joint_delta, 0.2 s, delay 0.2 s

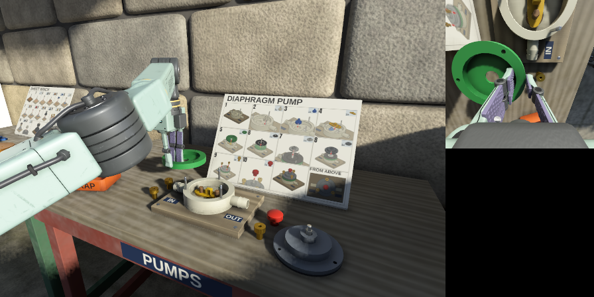R joints 30 110 -90 62 -72 100 -59, 848 28 104, -1 0 -100, -100 -4 1, 22. Torso joints 560. Base. Camera 322 -442 372, 82 47 -33, 49 -87 -1

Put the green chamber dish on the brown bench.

R362453458364461472490490 B500500500
